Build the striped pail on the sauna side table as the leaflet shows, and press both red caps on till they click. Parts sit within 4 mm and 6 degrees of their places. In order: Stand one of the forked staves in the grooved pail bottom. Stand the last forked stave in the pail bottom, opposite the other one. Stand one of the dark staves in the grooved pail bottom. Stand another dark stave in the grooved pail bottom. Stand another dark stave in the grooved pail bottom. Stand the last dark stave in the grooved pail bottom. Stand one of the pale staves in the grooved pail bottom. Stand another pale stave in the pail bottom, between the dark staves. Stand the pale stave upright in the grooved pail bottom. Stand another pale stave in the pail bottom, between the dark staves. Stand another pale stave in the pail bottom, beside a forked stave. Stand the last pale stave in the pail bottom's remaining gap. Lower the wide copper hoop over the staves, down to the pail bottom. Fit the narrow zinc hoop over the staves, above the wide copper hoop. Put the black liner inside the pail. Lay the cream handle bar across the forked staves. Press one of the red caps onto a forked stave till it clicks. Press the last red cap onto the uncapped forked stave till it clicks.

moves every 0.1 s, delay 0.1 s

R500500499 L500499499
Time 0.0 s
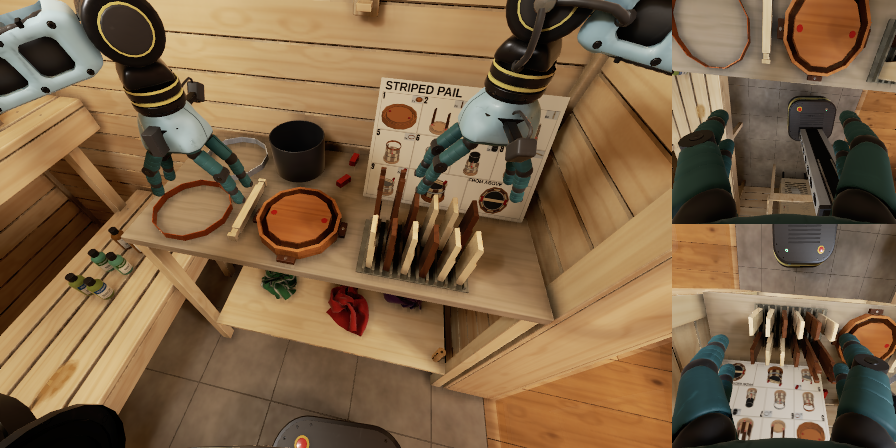C551 R549570326500600500401500514112t519434631i519566631m481566631r481434631e602522272 L447577333500600500599500487112t519566631i519434631m481434631r481566631e389535284 E507551

R500497499 L500497499
R500490499e499491501 L500490499e501491501
R501480498e499482501 L501481499e501482501
R501471498e499474500 L501471498e501474501
R501469498e499473501 L501469498e501473501
R500470499e499473501 L500470498e501472501
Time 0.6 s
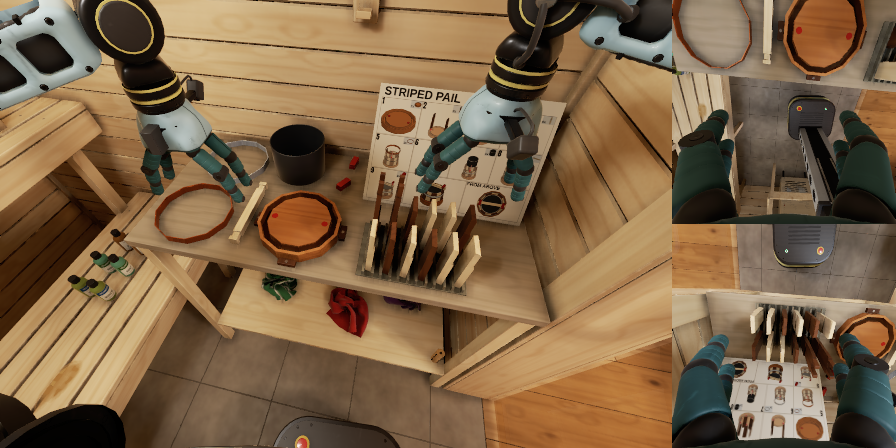C551 R549569326500600500401500513112t519434631i519566631m481566631r481434631e602521271 L447576333500600500599500487112t519566631i519434631m481434631r481566631e390533284 E507551

R500472499e499473501 L500471499e501472501
R500476499e499474501 L500475499e501473501
R501483499e500479501 L500482499e500478501
hold
hold
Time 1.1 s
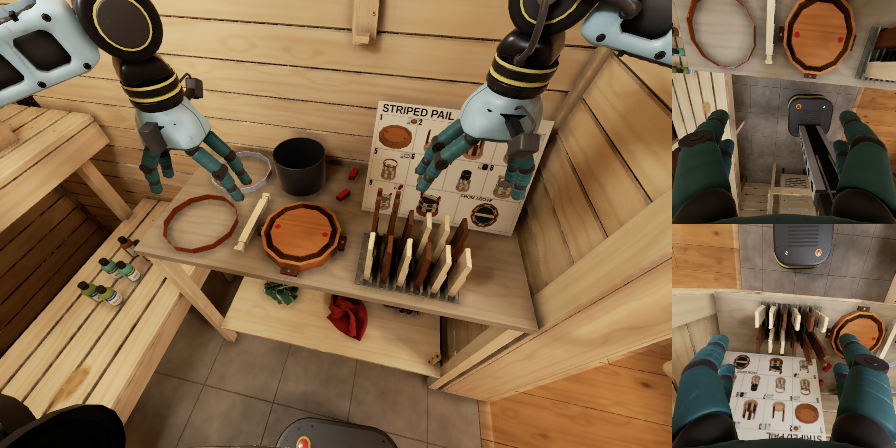C551 R549569326500600500401500514112t519434631i519566631m481566631r481434631e602522272 L447576333500600500599500487112t519566631i519434631m481434631r481566631e389534284 E507551

R500499499
hold
L501499499
hold
hold
B503505499
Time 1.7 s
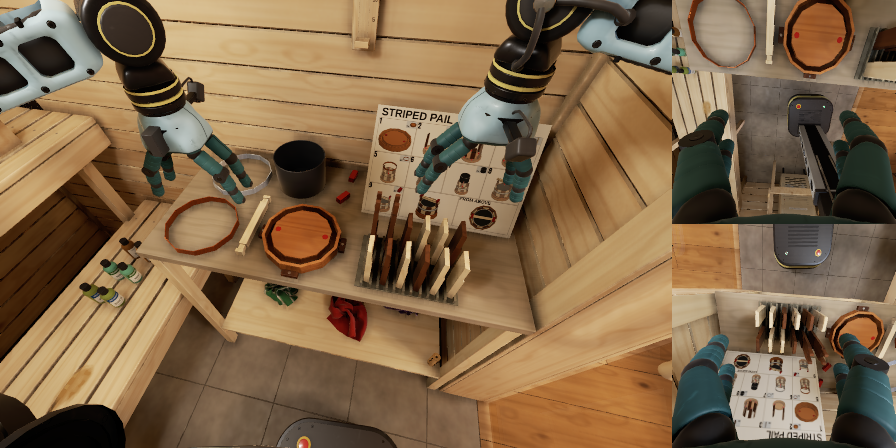C551 R549570326500600500401500514112t519434631i519566631m481566631r481434631e602522272 L447577333500600500599500487112t519566631i519434631m481434631r481566631e389534284 E507551

B507513498
B513523497
B518532495
B523541494
B527548493
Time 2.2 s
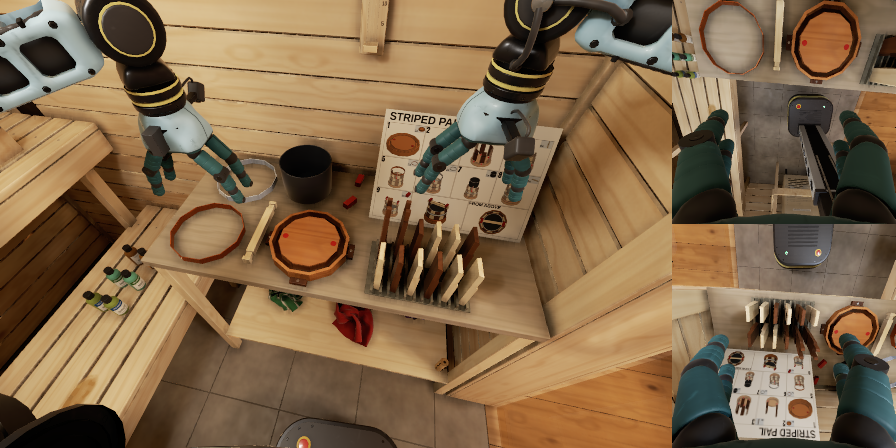C551 R548570327500600500401500513112t519434631i519566631m481566631r481434631e601522273 L446577334500600500599500487112t519566631i519434631m481434631r481566631e389535285 E507551

B530554492
B532558491
B534561491
B535562491
B534561491
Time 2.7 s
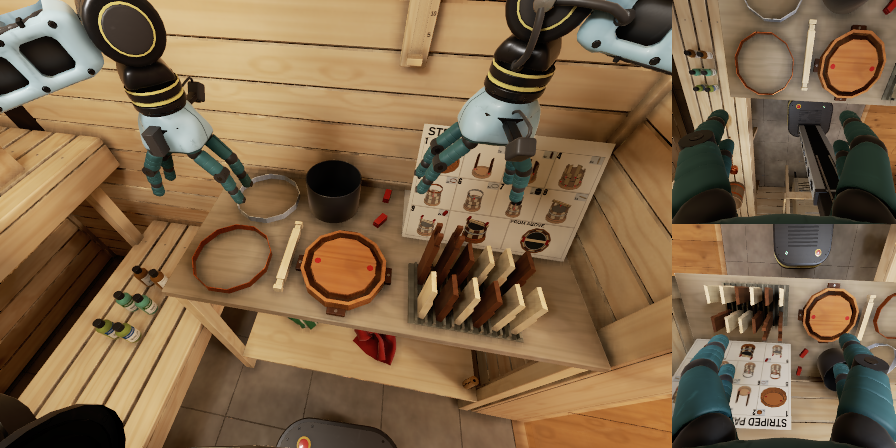C551 R549570326500600500401500514112t519434631i519566631m481566631r481434631e605522270 L447577333500600500599500487112t519566631i519434631m481434631r481566631e392534282 E507551

B533559492
B531555492
B528550493
B524543494
B519536495
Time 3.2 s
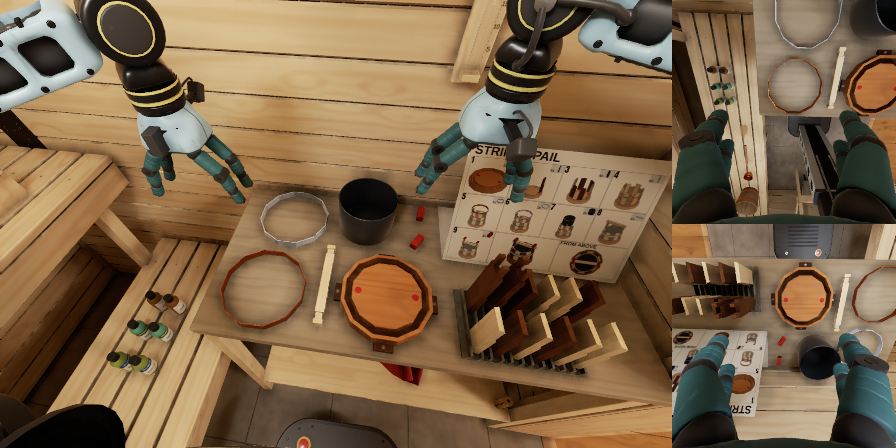C551 R549570326500600500401500514112t519434631i519566631m481566631r481434631e603522271 L447577333501600500599499487112t519566631i519434631m481434631r481566631e390534283 E507551

B515527496
B509517497
hold
hold
hold
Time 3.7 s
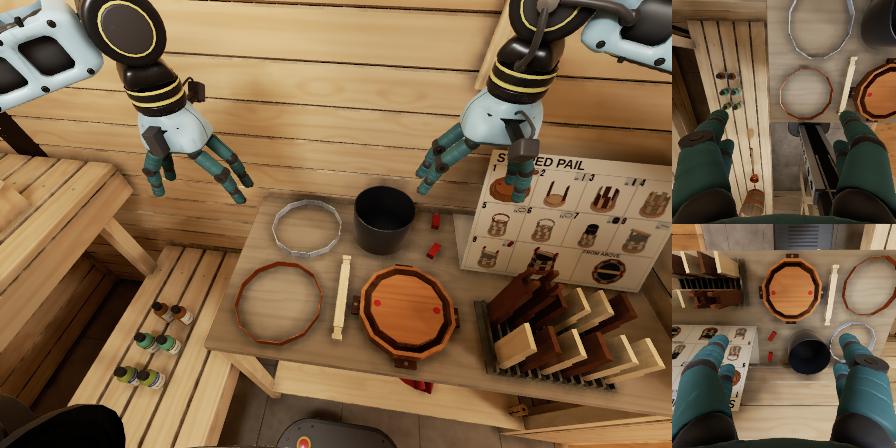C551 R549570326500600500401500514112t519434631i519566631m481566631r481434631e603522271 L447577333500600500599500487112t519566631i519434631m481434631r481566631e390534284 E507551

hold
hold
hold
hold
hold
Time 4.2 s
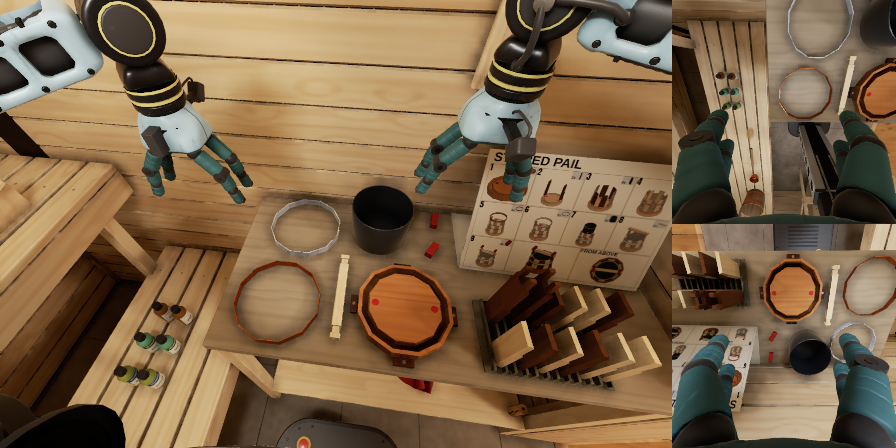C551 R549570326500600500401500513112t519434631i519566631m481566631r481434631e602522271 L447577333500600500599499487112t519566631i519434631m481434631r481566631e390534284 E507551

hold
hold
hold
hold
E498500
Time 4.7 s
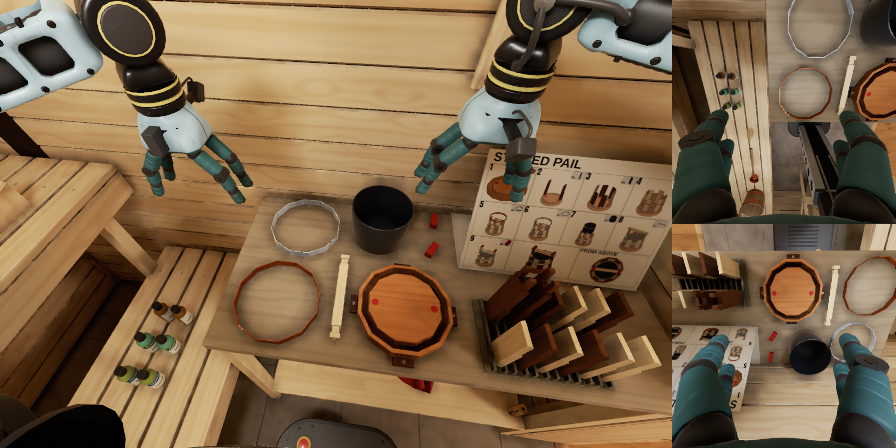C551 R549570326500600500401500514112t519434631i519566631m481566631r481434631e602522272 L447577333500600500599500487112t519566631i519434631m481434631r481566631e389534284 E507551

E481503
E454507
E427512
E416513
E428511
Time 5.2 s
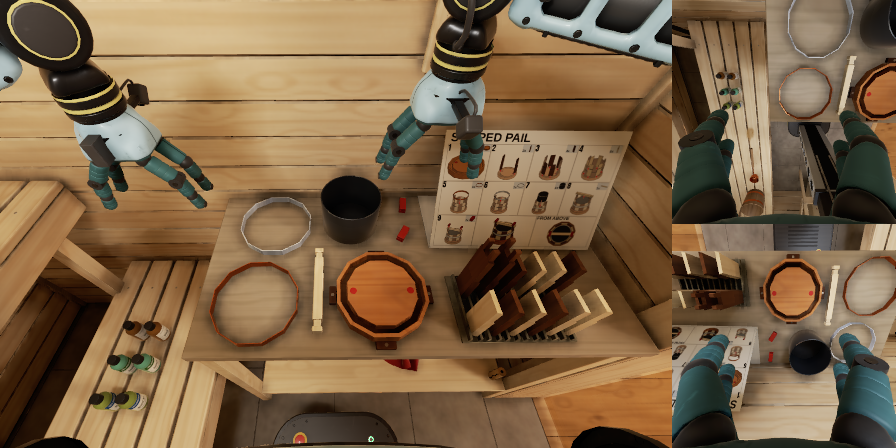C553 R525569336500600500401500490112t519434631i519566631m481566631r481434631e589522295 L424576319500600500599500510112t519566631i519434631m481434631r481566631e380534257 E494553

hold
hold
hold
hold
hold
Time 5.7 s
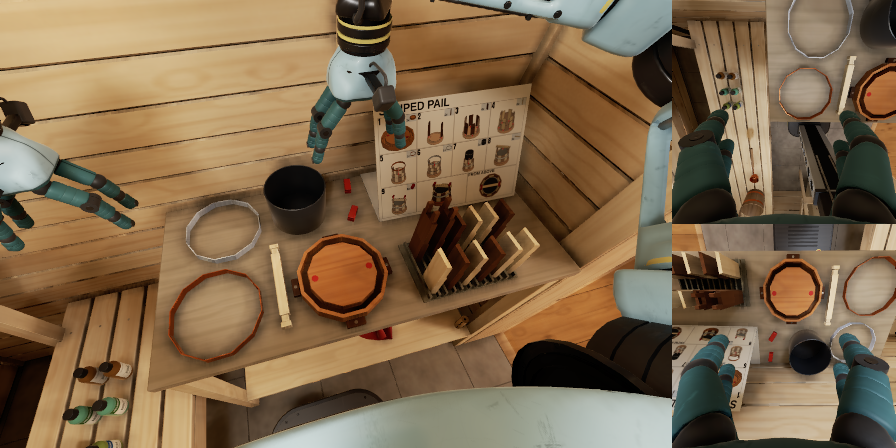C555 R508568339500600500403500475112t519434631i519566631m481566631r481434631e578521309 L411576306500600500597500526112t519566631i519434631m481434631r481566631e377533239 E485554

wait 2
R506503499t500511500i500490500m500490500r500510500
R513509499t500512500i500488500m500488500r500512500
R527519499t500511500i500489500m500489500r500511500
R539528499t500510499i500490499m500490499r500510499
R552537499t500511500i500489500m500489500r500511500
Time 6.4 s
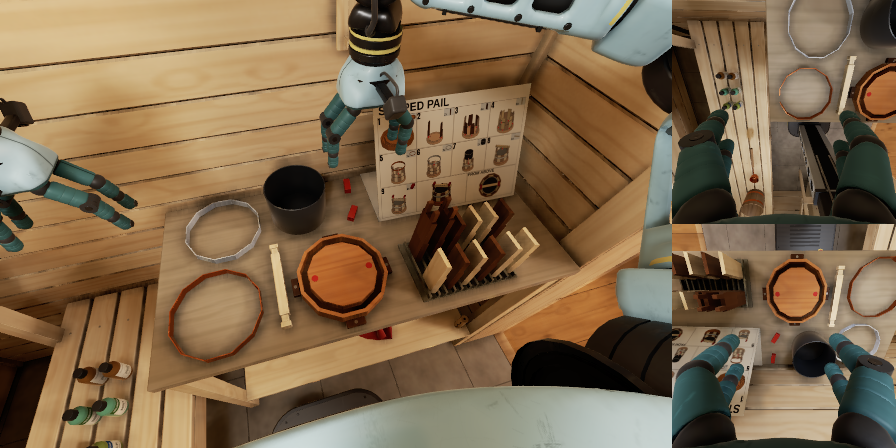C555 R515574339500600500403500475089t519448631i519553631m481553631r481447631e585524307 L411576306501600500597499526112t519566631i519434631m481434631r481566631e378533239 E485554

R560543498t500511500i500489500m500489500r500511500
R564547498t500512500i500489500m500489500r500511500
R564548498t500512500i500489500m500489500r500511500
R559546498t500512500i500489500m500489500r500511500
R550542498t500512500i500489500m500489500r500511500
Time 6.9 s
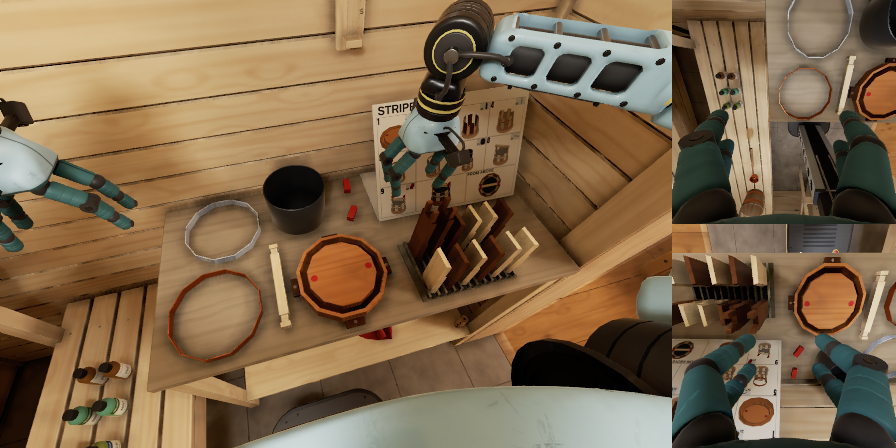C555 R540593338499600500403499474055t519466631i519537631m481537631r481463631e605537296 L411576306501600500597500526112t519566631i519434631m481434631r481566631e377533239 E485554

R534533498500501499500t500512500i500488500m500488500r500512500
R518525498t500511500i500488500m500488500r500512500
R507514499t500506500i500488500m500488500r500512500
Rt500504500i500494500m500494500r500506500
Ri500498499m500498499r500502499
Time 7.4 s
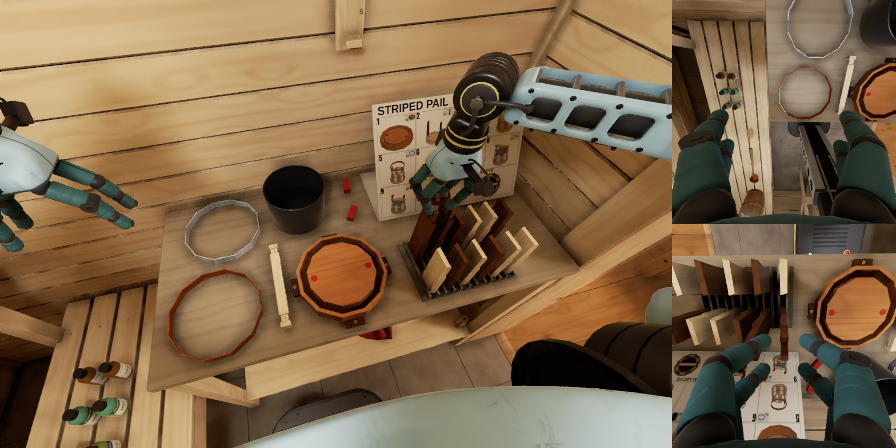C555 R549603338500600500403500475025t519480631i519521632m481521632r481479632e610542291 L411576306500600500597500526112t519566631i519434631m481434631r481566631e377533239 E485554

Rt500505499i500494498m500494498r500506498
Rt500501500i500498500m500498500r500502500
Rt500499500
hold
hold
hold
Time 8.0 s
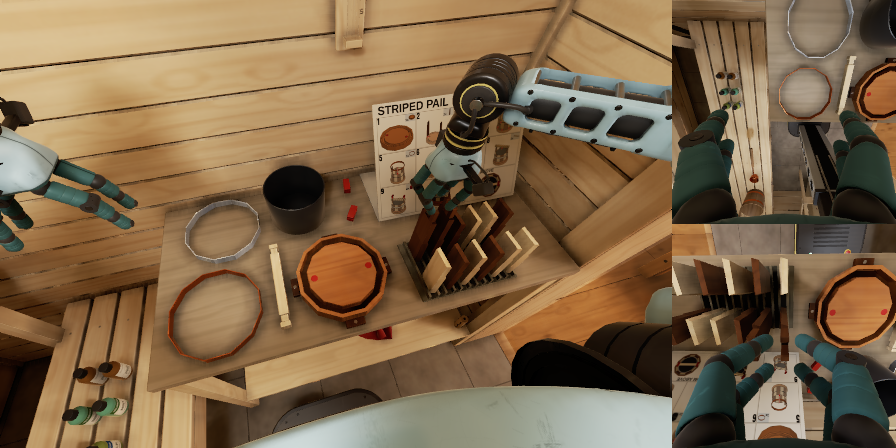C555 R549603338500600500403500475022t519481631i519519631m481519631r481481631e610542292 L411576306500600500597500526112t519566631i519434631m481434631r481566631e377533239 E485554

hold
R500499498
hold
R500499498
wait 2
R500505499
R500511499
R499516499
R499516499e499500502
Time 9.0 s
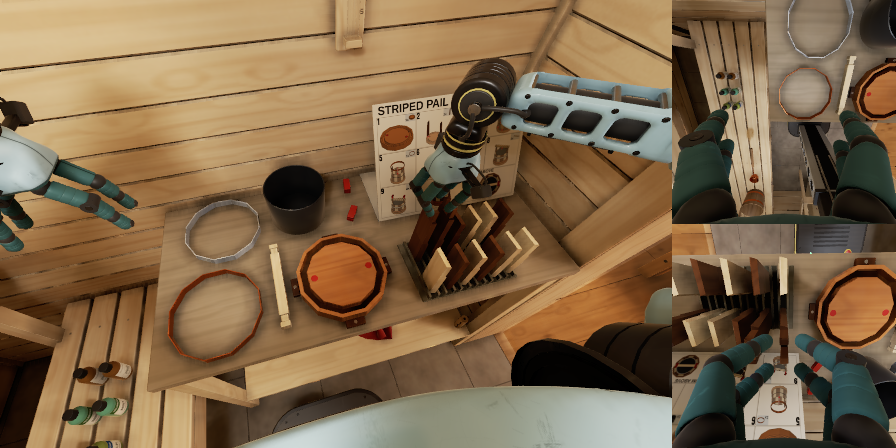C555 R549607338500600500403500475022t519481631i519519631m481519631r481481631e610543292 L411576306500600500597500526112t519566631i519434631m481434631r481566631e377533239 E485554

R499511499e499500502
Re498498502
hold
hold
hold
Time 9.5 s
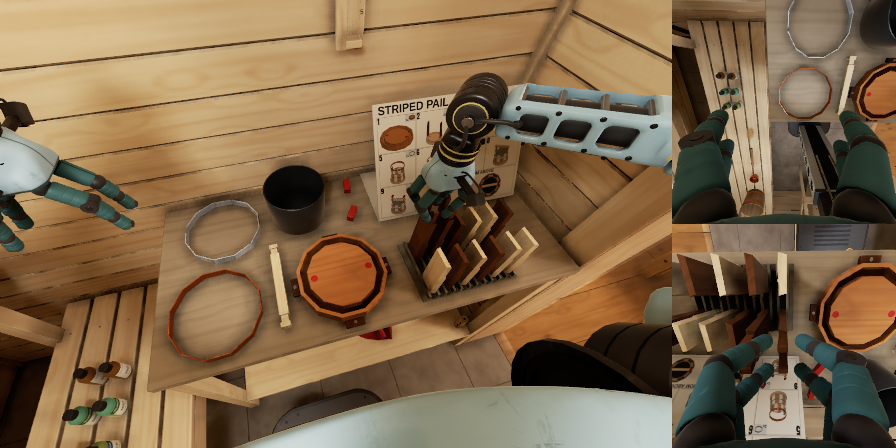C555 R549609338500600500403500475022t519481631i519519631m481519631r481481631e609542292 L411576306500600500597500526112t519566631i519434631m481434631r481566631e377533239 E485554

R501500499
Rt500505500i500494500m500494500r500506500
R501501499
R500501499t500505500i500494500m500494500r500506500
Rt500505500i500494500m500494500r500506500
Rt500501499i500498499m500498499r500502499
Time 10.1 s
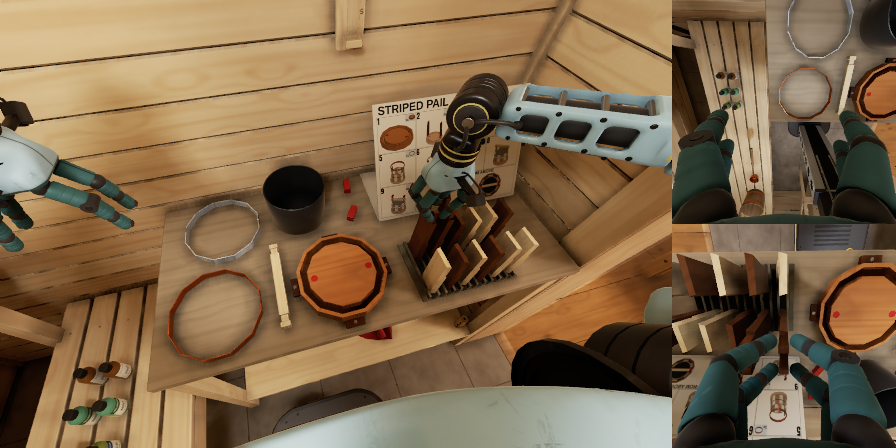C555 R549610338500600500403500475010t519487631i519513631m481513631r481487631e609542292 L411576306500600500597500526112t519566631i519434631m481434631r481566631e377533239 E485554

Rt500504498i500493497m500493497r500507497
Rt500507497i500489495m500489495r500511495
Rm500489495r500511495
R500496499
R500490499
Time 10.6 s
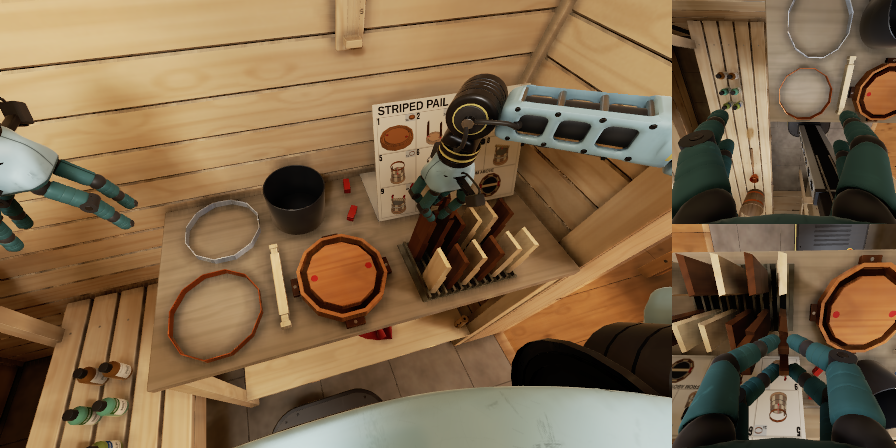C555 R549610338500600500403500475006t519489630i519511630m481511630r481489630e609542292 L411576306500600500597500526112t519566631i519434631m481434631r481566631e377533239 E485554

R498478498500497500500m500490496r500510496
R494463497500491500500
R485456494500479501500
R474459490500464501500
R465470487500452500500
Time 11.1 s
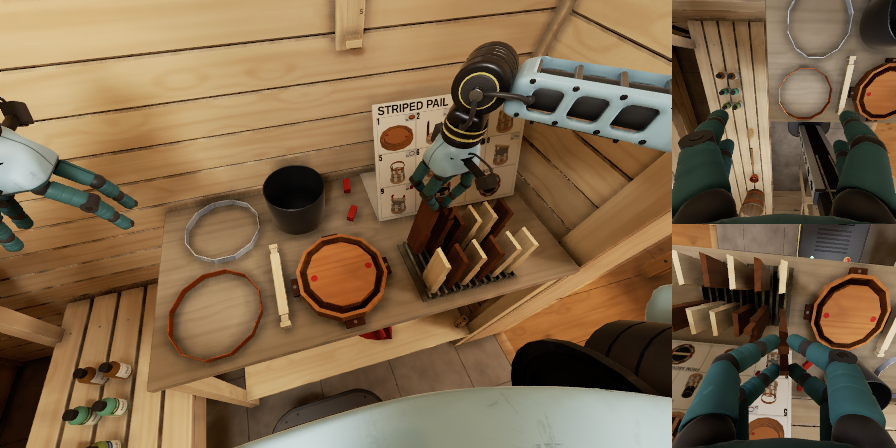C555 R545596337499600500410499456006t519489630i519511630m481511630r481489630e608539293 L411576306500600500597500526112t519566631i519434631m481434631r481566631e377533239 E485554

R460481486500445500500e478485520
R458490486500443500500e475485521
R458495486499443500500
R459499486499443500500
R459501485499443501500
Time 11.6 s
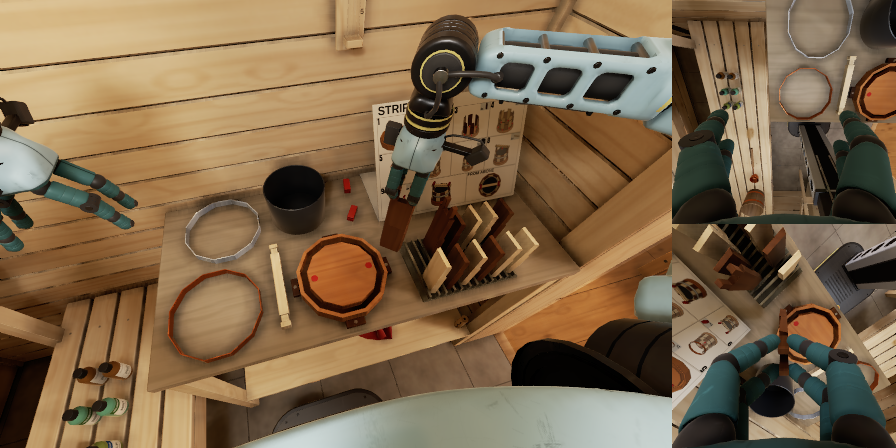C555 R527591331501600499471500404006t519489630i519511630m481511630r481489630e598534302 L411576306500600500597500526112t519566631i519434631m481434631r481566631e377533239 E485554

R459502485499443501500
R459502485500443501500e468496519
R459502486500443501500e466496518
R459502486500443501500e464498517
R460503486500443501500e462501516
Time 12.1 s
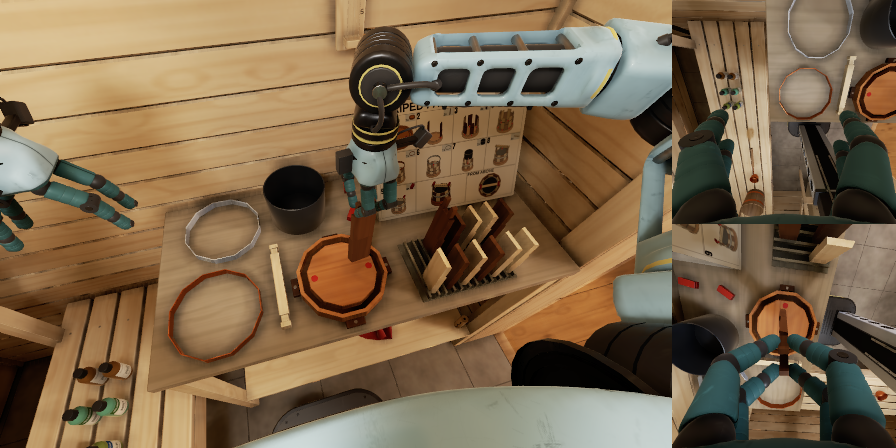C555 R510592326501600499552498414006t519489630i519511630m481511630r481489630e584532310 L411576306500600500597500526112t519566631i519434631m481434631r481566631e377533239 E485554

R460504485500443501500e462502514
R460504486500443501500e461501512
R460505485500443501500e460504511
R461506486500445500500e461507510
R464509487500449501500e463509508
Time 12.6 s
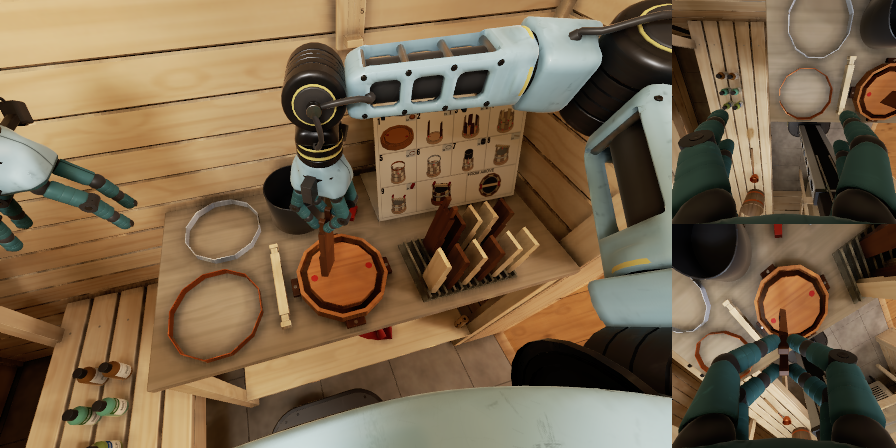C555 R492594320502600499598498481006t519489630i519511630m481511630r481489630e568533316 L411576306500600500597500526112t519566631i519434631m481434631r481566631e377533239 E485554

R470512489500458501500e469508505
R479515492500469501500
R488515496500482501500
R496512498500491501500
R500508499
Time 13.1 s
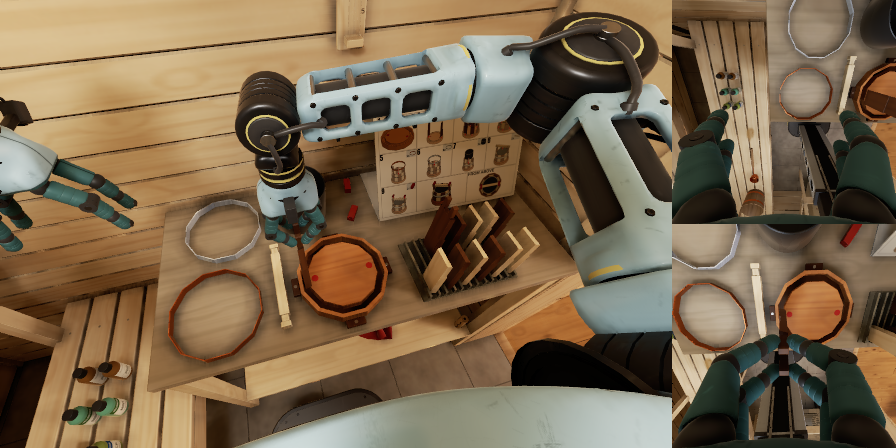C555 R483600317502600500597498525006t519489630i519511630m481511630r481489630e558536317 L412576306500600500597500526112t519566631i519434631m481434631r481566631e378533239 E485554

R502504499
hold
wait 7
R502499500
hold
hold
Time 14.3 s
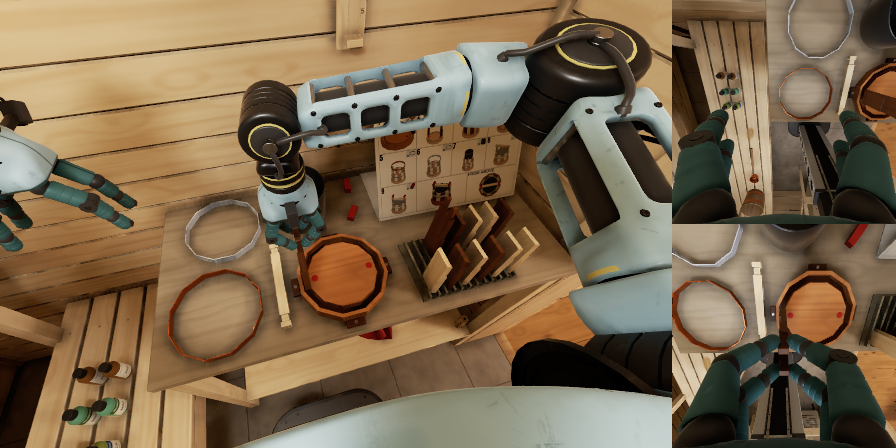C555 R483601318502600500597498525006t519489630i519511630m481511630r481489630e559537318 L411576306500600500597500526112t519566631i519434631m481434631r481566631e377533239 E485554

R502499499
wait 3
R500501500
R498502501
R498503501
R499505500
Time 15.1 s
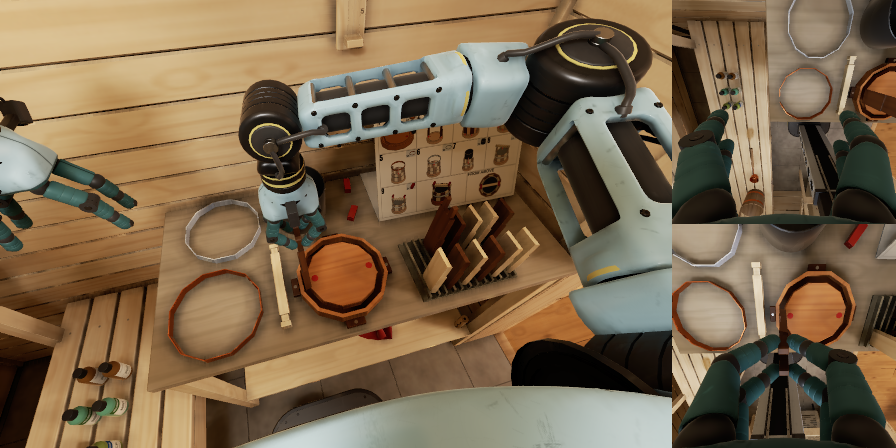C555 R483602318502600500597498525006t519489630i519511630m481511630r481489630e558537318 L411576306500600500597500526112t519566631i519434631m481434631r481566631e377533239 E485554

R501508499
R502511499
R502514499
R501515499
R501511499
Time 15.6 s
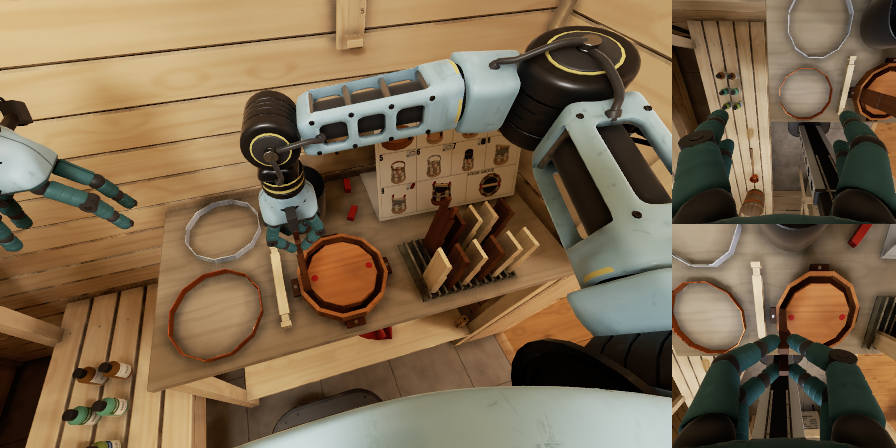C555 R483606318502600500597498525006t519489630i519511630m481511630r481489630e558539318 L411576306500600500597500526112t519566631i519434631m481434631r481566631e377533239 E485554

hold
hold
hold
R501501499t500505498i500493497m500492497r500508497
Rt500502499i500498499m500497499r500503499
Rt500499500i500501500m500501500r500499500
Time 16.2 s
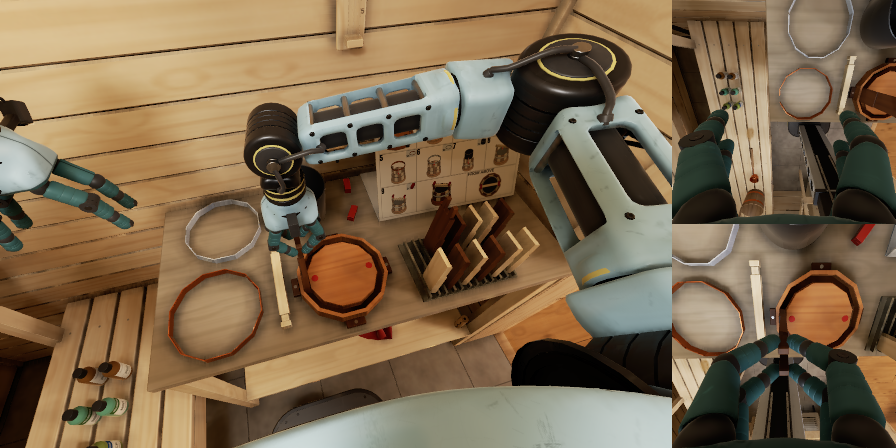C555 R483608318502600500597498525006t519489630i519511630m481511631r481489630e557540318 L411576306500600500597500526112t519566631i519434631m481434631r481566631e377533239 E485554

R501498499t500496500i500503500m500503500r500497500
R502493499t500495500i500505500m500505500r500495500
R502485500
R508472501t500497500i500504500m500504500r500496500
R516461504i500503500
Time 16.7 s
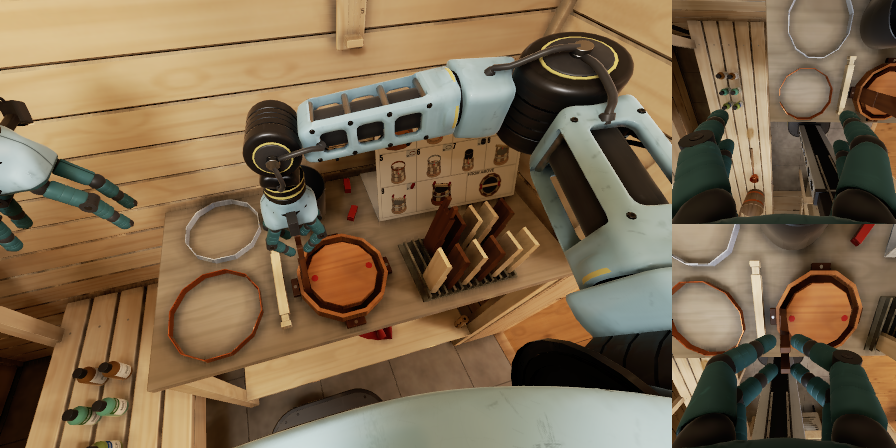C555 R483605318502600500597498525016t519484630i519516631m481516631r481484631e558538318 L411576306501600500597500526112t519566631i519434631m481434631r481566631e377533239 E485554

R535461509t500498500m500502500r500498500
R554468515t500499500
R569482519t500499500
R576492522t500499500e569501479
R578501522t500499500
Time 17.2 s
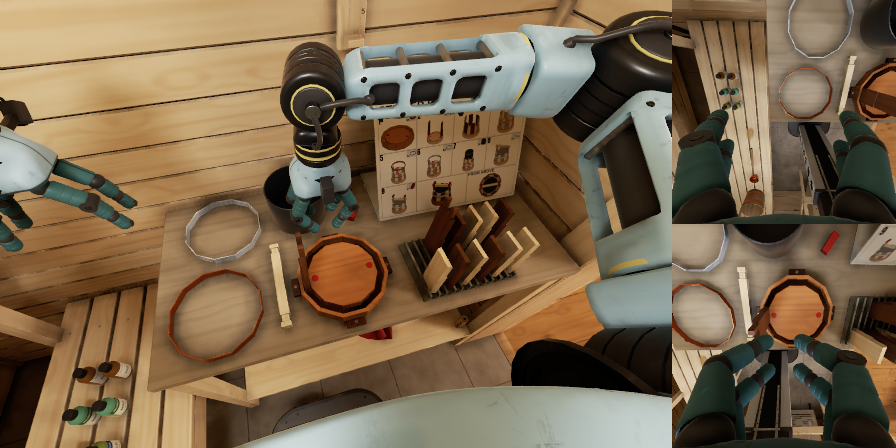C555 R501593323501600500597499525021t519482630i519518631m481518631r481482631e580535313 L412576306501600500597499526112t519566631i519434631m481434631r481566631e377533239 E485554

R578506522t500500501
R577509521500501500500
R577511521
R577512521
R576512521500500499500
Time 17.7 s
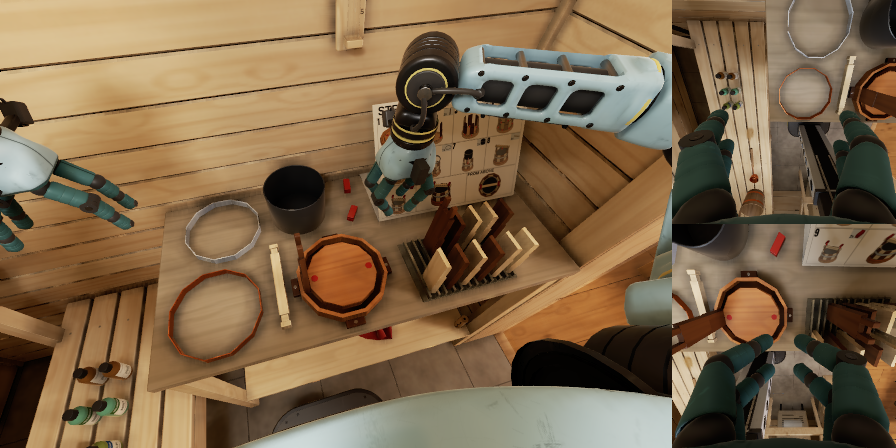C555 R533596333499600500597500525021t519481631i519518631m481518631r481482631e604541298 L411576306501600500597499526112t519566631i519434631m481434631r481566631e377533239 E485554

R569513519
R560513516
R541514511500500499500
R524514506
R510510502
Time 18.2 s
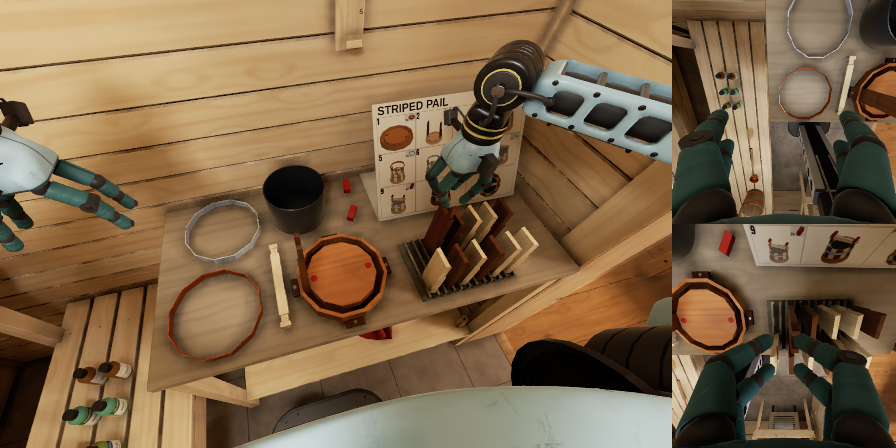C555 R557601340499600500597501525021t519481631i519518631m481518631r481482631e613546287 L411576306500600500597500526112t519566631i519434631m481434631r481566631e377533239 E485554

hold
hold
hold
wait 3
R499500499
hold
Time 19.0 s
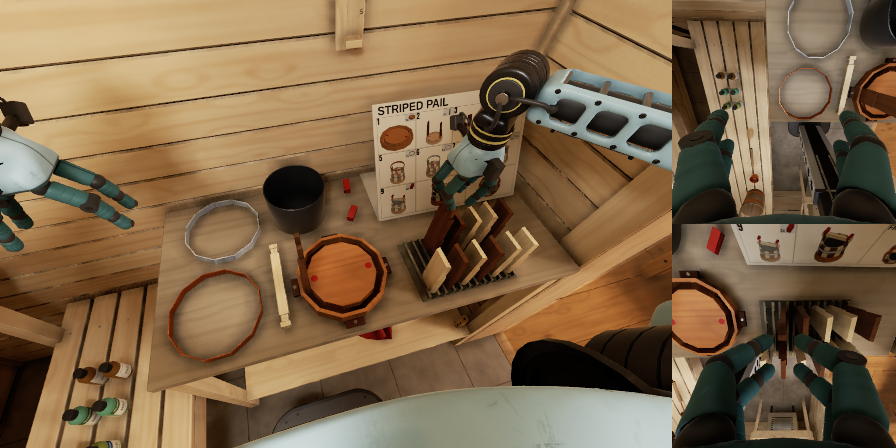C555 R559603340500600500597500525021t519481631i519518631m481518631r481482631e614546286 L411576306500600500597500526112t519566631i519434631m481434631r481566631e377533239 E485554

hold
hold
R498505498
R498511498
R498516499
R499516499
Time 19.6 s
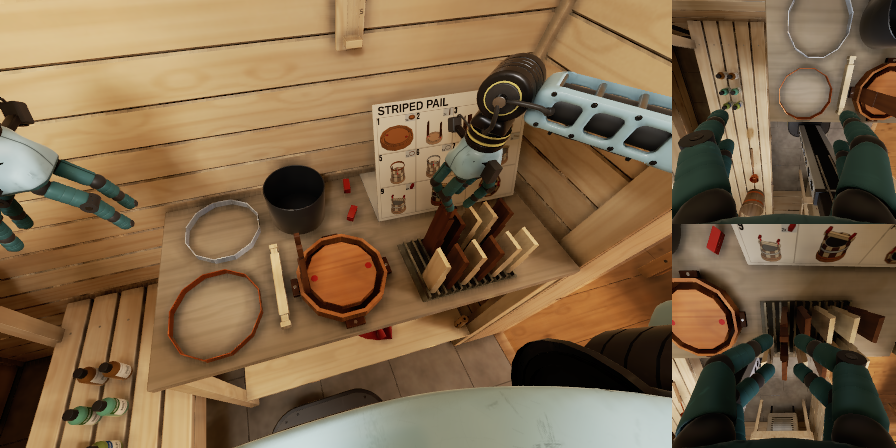C555 R558606340500600500597500525021t519481631i519518631m481518631r481482631e613547287 L411576306500600500597500526112t519566631i519434631m481434631r481566631e377533239 E485554

R500511499
R500506498
hold
hold
hold
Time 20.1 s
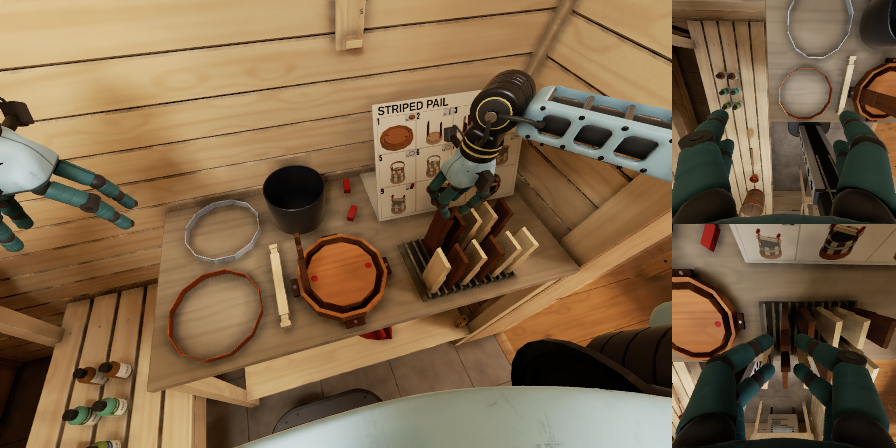C555 R558609340500600500597500525021t519481631i519518631m481518631r481482631e613547287 L411576306500600500597500526112t519566631i519434631m481434631r481566631e377533239 E485554

R500500500t500505500i500496501m500496501r500504501
hold
R500501499t500506500i500496500m500495500r500504500
R500500499t500506500i500494500m500494500r500506500
Rt500501499i500498499m500497499r500503499
Rt500504498i500492497m500492497r500508497
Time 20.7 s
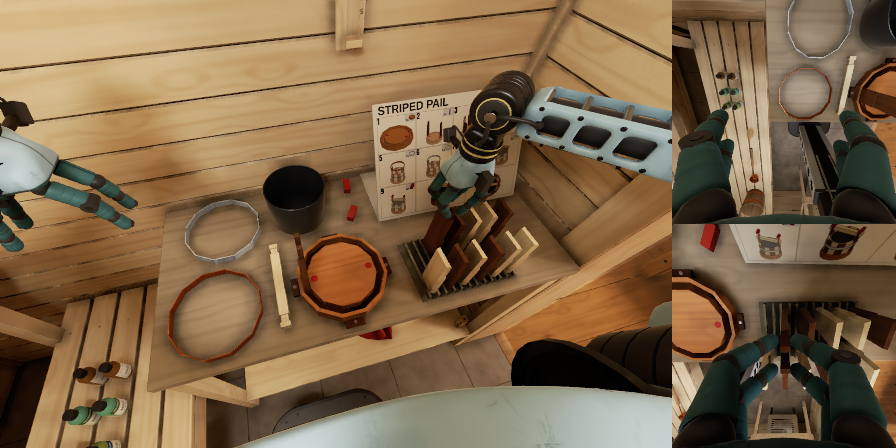C555 R558610340500600500597500525009t519489631i519513631m481513631r481487631e613548287 L411576306500600500597500526112t519566631i519434631m481434631r481566631e377533239 E485554

Rt500507496i500488495m500489495r500511495
R500498499
R500493499
R499484498
R496469497t500506498
